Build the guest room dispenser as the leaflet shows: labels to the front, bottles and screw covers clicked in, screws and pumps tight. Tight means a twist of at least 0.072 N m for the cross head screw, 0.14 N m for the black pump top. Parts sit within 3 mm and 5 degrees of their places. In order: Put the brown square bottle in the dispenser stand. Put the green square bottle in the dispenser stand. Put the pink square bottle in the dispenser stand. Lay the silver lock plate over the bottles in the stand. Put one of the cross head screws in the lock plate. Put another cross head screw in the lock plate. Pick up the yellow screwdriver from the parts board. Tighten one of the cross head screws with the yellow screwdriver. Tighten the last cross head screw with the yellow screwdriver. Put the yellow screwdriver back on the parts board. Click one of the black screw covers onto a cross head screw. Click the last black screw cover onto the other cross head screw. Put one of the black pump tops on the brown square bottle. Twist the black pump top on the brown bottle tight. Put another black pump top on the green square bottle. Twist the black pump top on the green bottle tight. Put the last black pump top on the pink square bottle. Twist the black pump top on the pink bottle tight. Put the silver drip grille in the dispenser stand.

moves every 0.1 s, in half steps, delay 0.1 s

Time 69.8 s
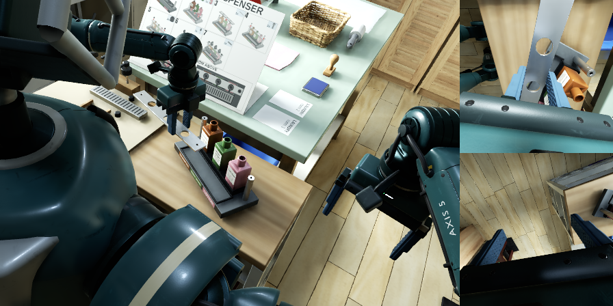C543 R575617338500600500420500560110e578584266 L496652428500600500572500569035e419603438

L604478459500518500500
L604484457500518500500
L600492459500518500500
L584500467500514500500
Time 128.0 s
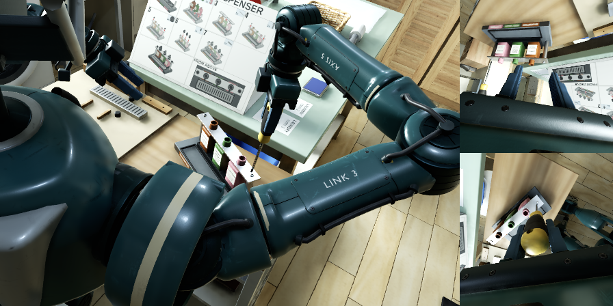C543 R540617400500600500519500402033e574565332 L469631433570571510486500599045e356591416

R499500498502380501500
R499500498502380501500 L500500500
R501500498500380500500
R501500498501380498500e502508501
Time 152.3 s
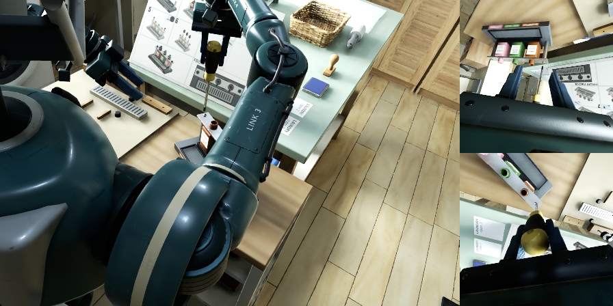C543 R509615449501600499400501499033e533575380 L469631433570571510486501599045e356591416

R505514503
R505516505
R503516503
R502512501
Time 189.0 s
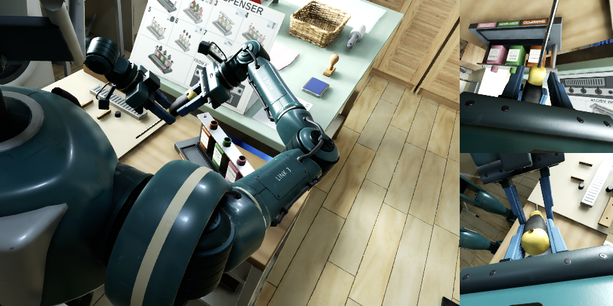C543 R492641433430570489486501599033e554606368 L489646433570571510485500599040e375598426

hold
hold
hold
hold
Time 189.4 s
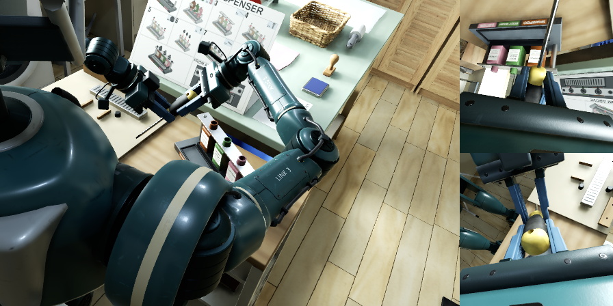C543 R492641433430570489486501599033e554606368 L488646433570571510485500599026e375598425

hold
hold
R500500500500498500513
hold
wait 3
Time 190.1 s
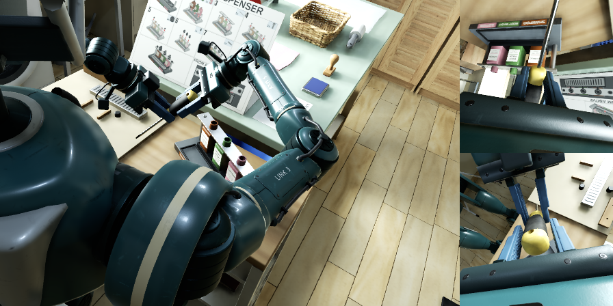C543 R492641433430570489485501599046e554606368 L488647433570571510485500599026e375598425

hold
R506494502
R514486502
R526474503
R536464503 L499500502500498500500
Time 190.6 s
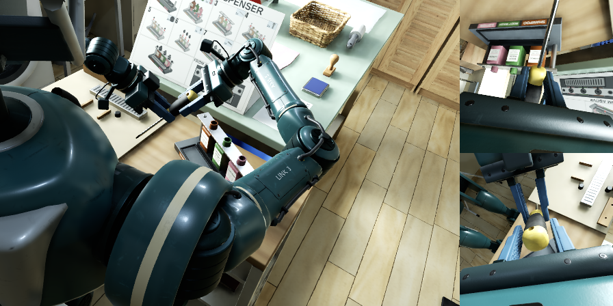C543 R494639434430570489485501599046e554605368 L488647433570571510485500599026e375598425

R548456500501498498500e512470495 L493502502498492501500
R555454494501496496500e514466493 L484508504497484505500
R560460476503488490500e520466487 L471514509497470510500
R561468458504480485500e524472479 L458520512495456513500
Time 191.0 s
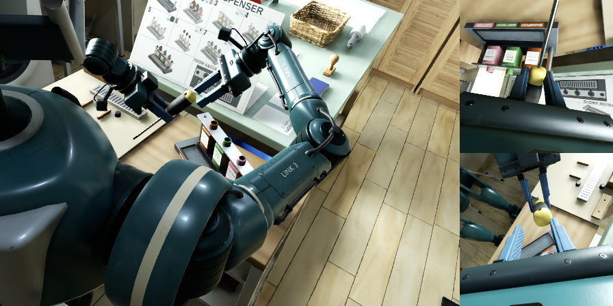C543 R504630433431572488483500599046e557600367 L486648434567573515477501597026e375598425

R564480438507472479500e535470468 L444522517492442516500
R565484424508466475500e540472457 L435524518489434518500
R569492417509464473500e544476451 L430530515487428519500
R569488419511462474500 L430528515485428517500
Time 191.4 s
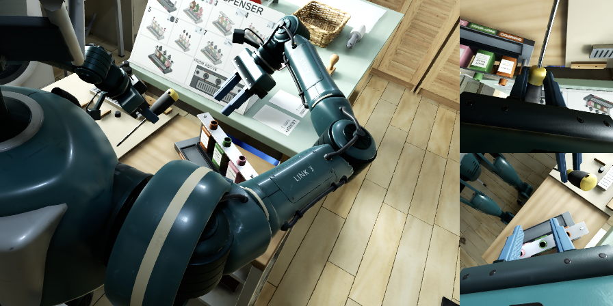C543 R518626420447582479463500593046e564594360 L474653437547581535439502579026e374600425

R569490417513462474500e543474437 L429530512483428516500
R567488416515462475500e540464434 L429530511480428513500
R567490418516462477500e538460423 L430530509479428511500e500508500
R568490421516462477500e536468418 L430532507477430509500e494508498
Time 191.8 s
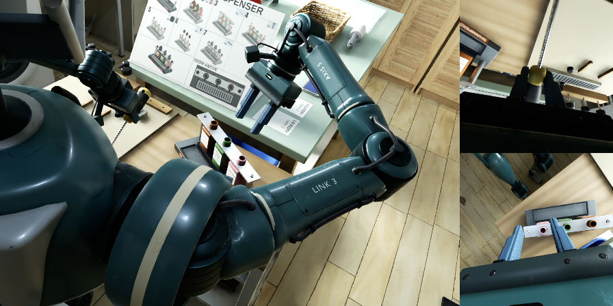C543 R532624403469592477439499580046e573588348 L460659439518589541408502538026e375601425

R568486421520462478500e533476412 L432526507478428505500e489506495
R566488420520462480500e528492406 L433530503477428502500e482516491
R566488422521462483500 L433526503476428498500e470510488
R565488426522464485500 L435526504476430496500
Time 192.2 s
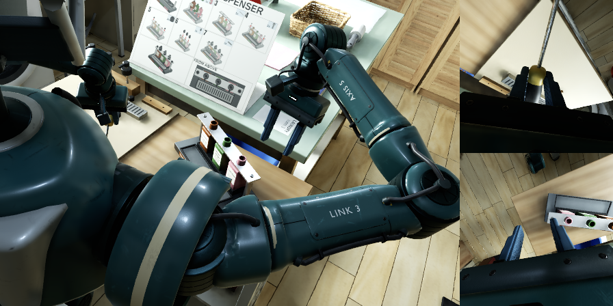C543 R546621387488598484420499560046e580584329 L445665440497596529401501487026e373604424

R559488433520468487500 L437526504479430493500
R550490443518472488500 L439528503480430491500
R533492461513480491500 L443528504483432487500
R521494474507488496500 L447528505483434487500
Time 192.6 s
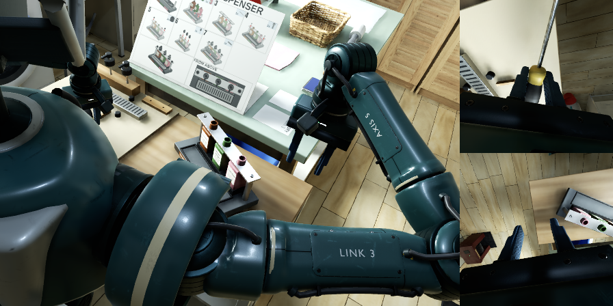C543 R558619374499600498409500541046e582586309 L432670441492599511420501440026e365606420

R509496488502494499500 L458526504487446488500
L466524504490460491500
L481518501495476495500
L489512501499488498500
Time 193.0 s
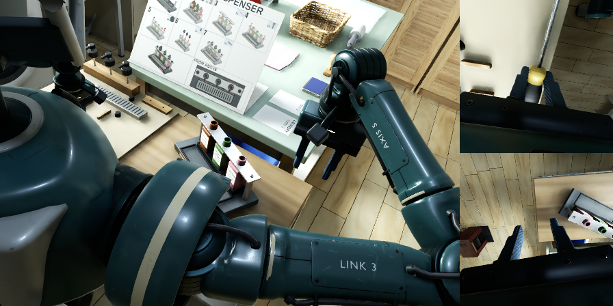C543 R559618371500600500407500537046e582587303 L424676441497600501446499416026e356608415

L498506501501496498500
L498502499
L500500500
hold
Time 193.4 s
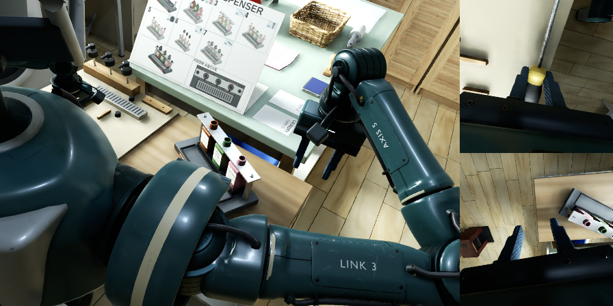C543 R559618371500600500407500537046e582586303 L423677441499600501449500414026e355609414

hold
L500504500
L500508500
L500512500
L502514501
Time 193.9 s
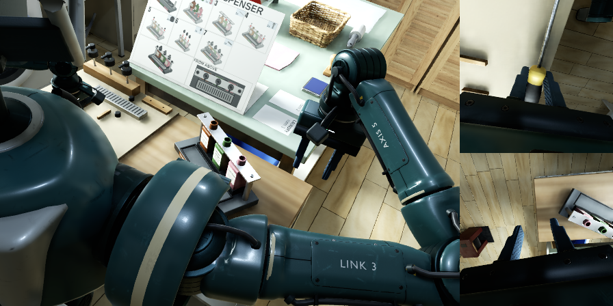C543 R559618371500600500407500537046e582586303 L423678441499600501449500414026e355609414

L500514500499500502500e505500503
L500512500e505500503
Le503498503
hold
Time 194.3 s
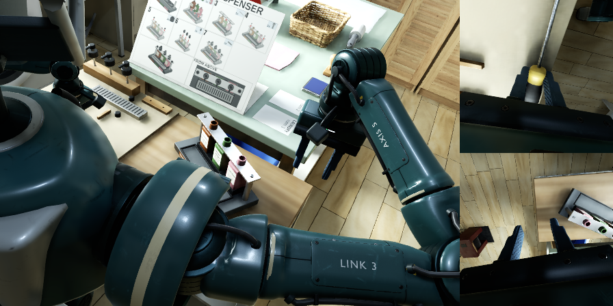C543 R559618371500600500407500537046e582586303 L423680441498600501449499414026e356609414

L500502500
hold
L500502500500502500516
hold
L500500500
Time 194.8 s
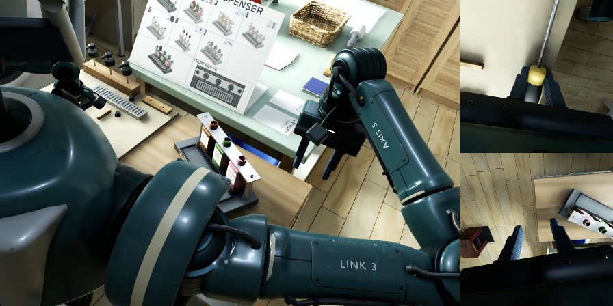C543 R559618371500600500407500537046e582587303 L423681441497600501448499414029e356609414

hold
hold
hold
L502494501
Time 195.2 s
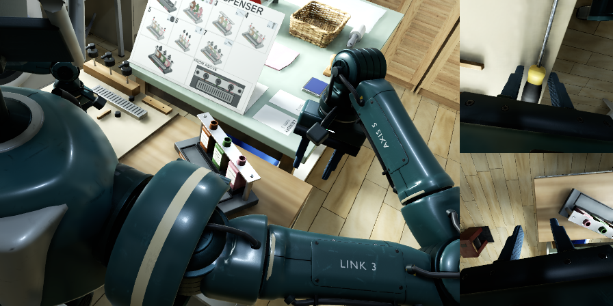C543 R559618371500600500407500537046e582587303 L423681441497600501448499415042e356609414

L500486500
L500472500
L500460500
L503454503498504499500
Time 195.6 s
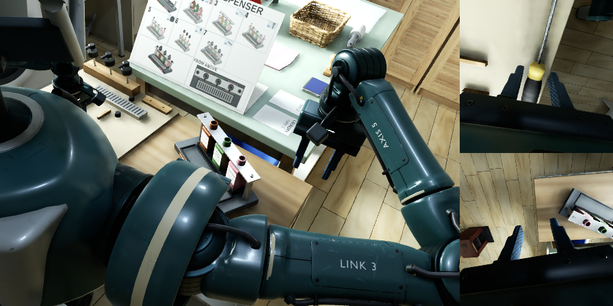C543 R559618371500600500407500537046e582587303 L423677441498600501448499415042e356608414

L508454510500510500483
L517464521500522500500
L530476535501536498500
L545492549498552499500
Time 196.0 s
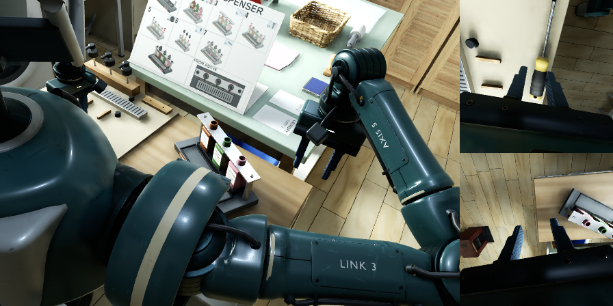C543 R559618371500600500407500537046e582587303 L426668445498600501439500421027e357606416

L552506561500564500500
L559514567500572500500e572502533
L557520566501572498500e573502529
L553522559501564498500
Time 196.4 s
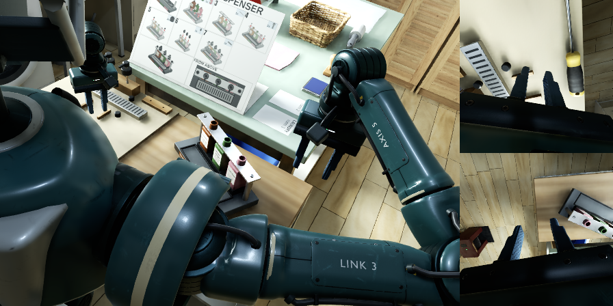C543 R559618371500600500407500537046e582586303 L437669457499600500410499457025e369606422

L543524548500554500500
L530518535500540500500
L519512523502524499500
R500500500 L509506513502512499500
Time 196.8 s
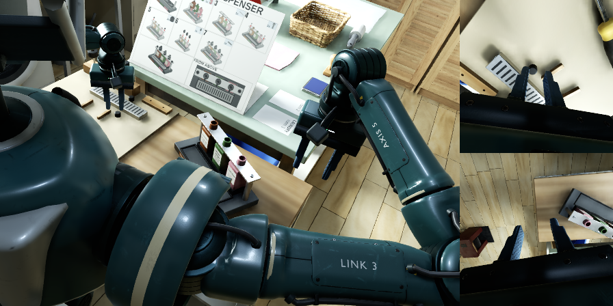C543 R559618371500600500407500537046e582586303 L445674466500600499401500490025e382608426

hold
hold
hold
L501504498
L501508496500498500500
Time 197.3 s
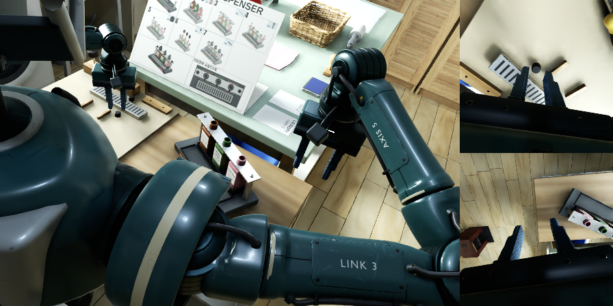C543 R559618371500600500407500537046e582586303 L445674467500600500400500493025e383608426

L501516496
L501520498
L499524498
L501522498
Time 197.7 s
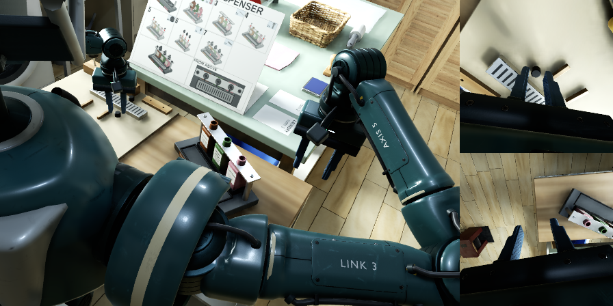C543 R559618371500600500407500537046e582586303 L445677467500600500400500492025e384610426

L500518500
L499510502
hold
L500502500
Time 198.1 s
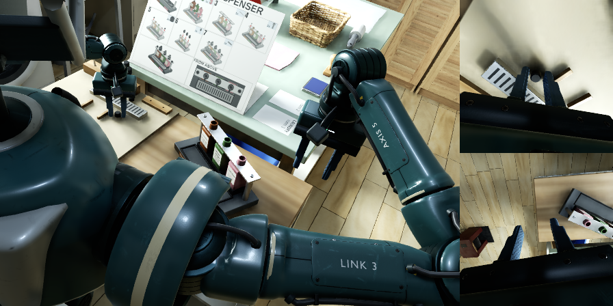C543 R559618371500600500407500537046e582586303 L445681467500600500400500493025e384611426

L500502500500500500475
hold
L500500500
hold
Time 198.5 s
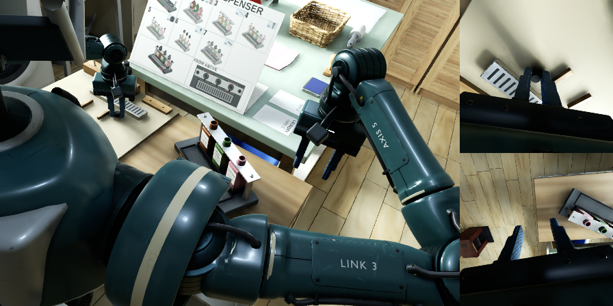C543 R559618371500600500407500537046e582586303 L445681467500600500400500493017e384611425

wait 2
L500490500
L500476500
L500456500
L500440500
